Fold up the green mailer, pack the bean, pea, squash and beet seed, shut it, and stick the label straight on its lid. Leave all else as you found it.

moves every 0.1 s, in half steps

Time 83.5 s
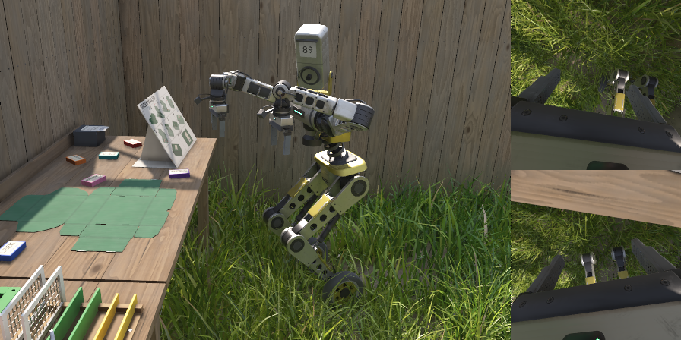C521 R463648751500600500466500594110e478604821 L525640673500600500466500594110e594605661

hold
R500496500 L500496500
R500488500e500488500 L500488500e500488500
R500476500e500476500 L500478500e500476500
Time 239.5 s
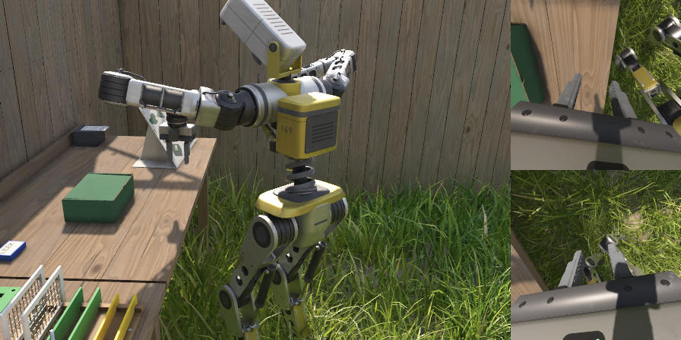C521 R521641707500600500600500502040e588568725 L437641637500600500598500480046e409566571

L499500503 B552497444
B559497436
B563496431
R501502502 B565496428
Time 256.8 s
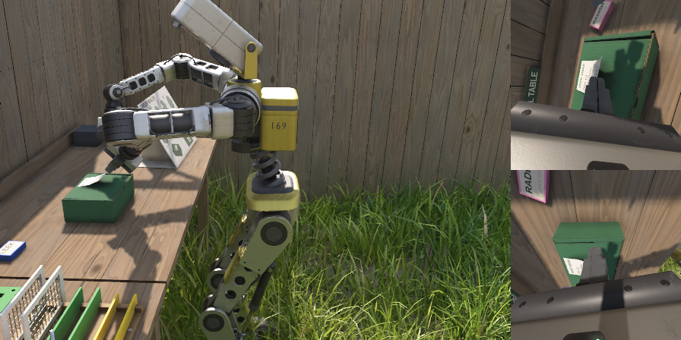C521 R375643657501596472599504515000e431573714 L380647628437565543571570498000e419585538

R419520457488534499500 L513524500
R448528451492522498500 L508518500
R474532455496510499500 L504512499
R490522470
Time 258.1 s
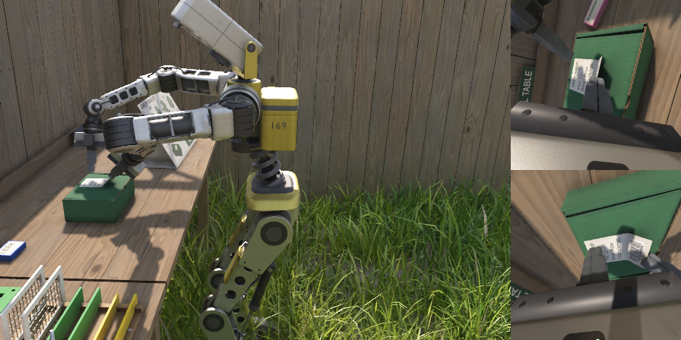C521 R362652636497594466600503498000e421582695 L382651628437565543571570498000e419588538

R500524456
R500524477
R500522492
R501520498
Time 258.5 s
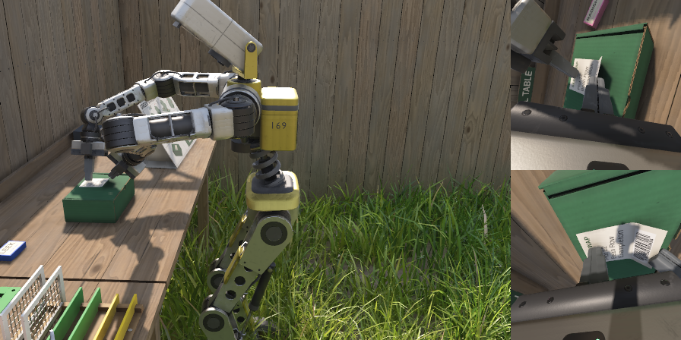C521 R362657629497594466600503498000e419585689 L382651628437565543571570498000e419588538

R500512500
L500502500500500500522
L500502500
hold
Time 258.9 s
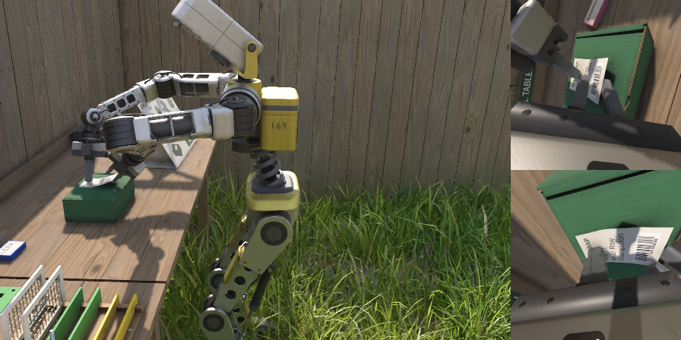C521 R362658629497594466600503498000e419585689 L382652628437565543571571498022e419589538

hold
hold
hold
L504500499
L528498496
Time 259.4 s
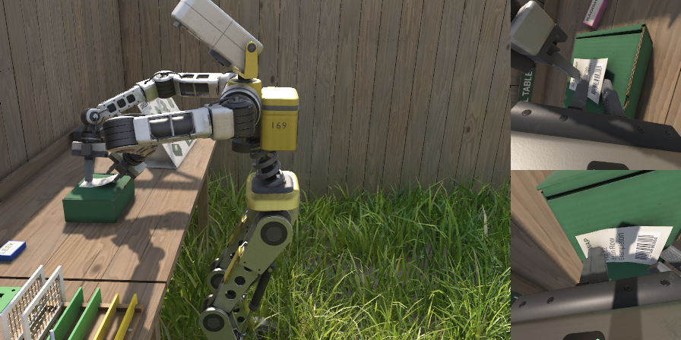C521 R362658629497594466600503498000e419585689 L383651628437565543571571498022e419589538

L554500493498498499500e501502496
L564512494489490501500e493510523
L560528495479478500500e485520558
L542552498465464500500e481534607
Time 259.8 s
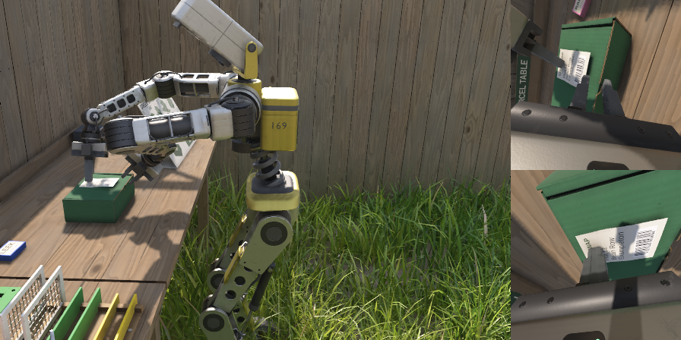C521 R362658629497594466600503498000e419585689 L396655626433568528571570499022e418591543

L522568502456458502500
L505566504468470501500
L496554499487486500500
R506510500 L493532496
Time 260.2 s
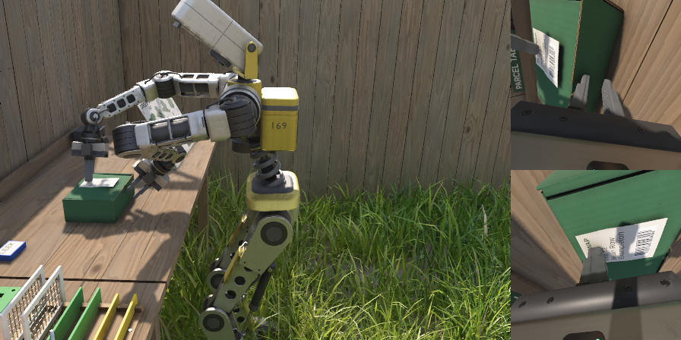C521 R362658629496594466600503498000e419585689 L398668627429571502571571499022e417600562

R515510500
R530510498
R540510499501500498500e505484524
R549510498e509480526
